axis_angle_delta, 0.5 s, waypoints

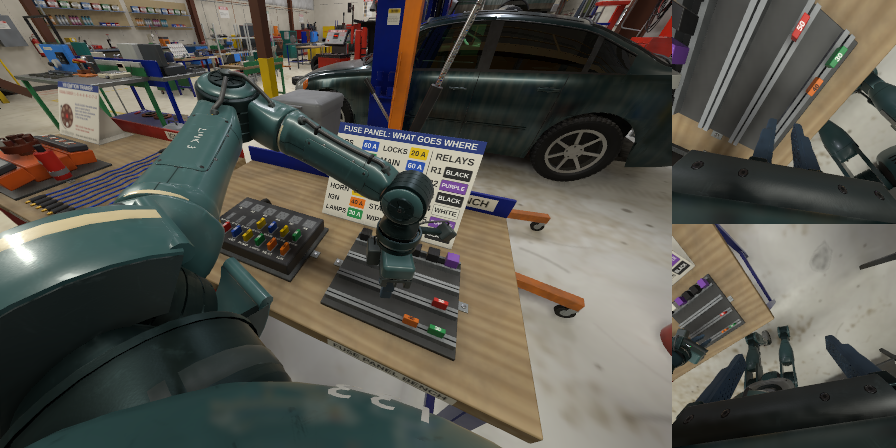R 393 -200 440, 0 0 -100, 0 -100 0, 110. L 355 171 100, 0 1 -100, -78 -62 0, 22. Base. Head 43 40. Camera 91 58 486, 56 52 -64, 68 -73 0

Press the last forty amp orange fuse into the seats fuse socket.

right position: 0.0 0.0 0.0; rotation: 0.95 0.30 -0.02 0.1
left position: 0.8 -6.5 -2.6; rotation: -0.04 0.00 -1.00 18.5
base: 0.0 0.0 0.0
head: -0.1 -0.1
